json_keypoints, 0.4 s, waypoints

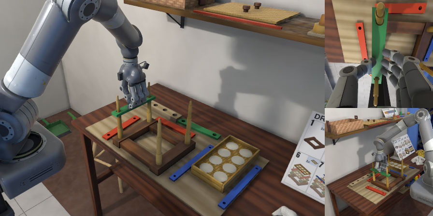R 542 20 204, 0 0 -100, -3 -100 0, 12, tips 0 -19 176, 30 16 178, 0 16 178, -30 16 178. Camera -133 -742 786, 64 56 -52, 66 -75 2
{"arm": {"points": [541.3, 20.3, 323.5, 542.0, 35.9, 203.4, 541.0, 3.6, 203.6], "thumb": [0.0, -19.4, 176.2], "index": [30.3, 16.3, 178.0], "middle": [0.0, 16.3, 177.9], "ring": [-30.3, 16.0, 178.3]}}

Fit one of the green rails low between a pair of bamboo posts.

{"arm": {"points": [541.2, 20.3, 307.1, 541.9, 29.8, 187.1, 541.3, 9.8, 187.2], "thumb": [0.0, -2.4, 169.1], "index": [30.3, 7.6, 174.9], "middle": [0.0, 7.5, 174.8], "ring": [-30.3, 7.1, 174.5]}}
